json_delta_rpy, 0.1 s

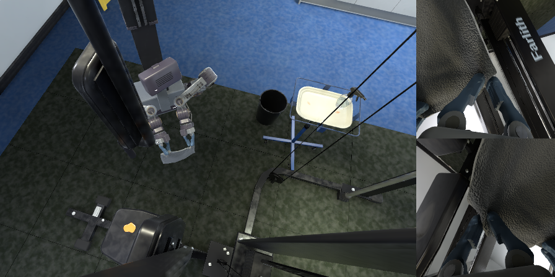R 420 -79 273, 83 6 -55, -43 71 -56, 4. L 421 60 273, 83 -6 -55, 43 71 56, 4. Base. Camera 922 -73 1526, -36 17 -92, 37 93 3

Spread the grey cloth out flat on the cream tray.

{"right": {"position": {"x": -0.1, "y": 0.0, "z": -6.1}, "grip": 0.08}, "left": {"position": {"x": 0.0, "y": 0.0, "z": -6.2}, "grip": 0.09}}
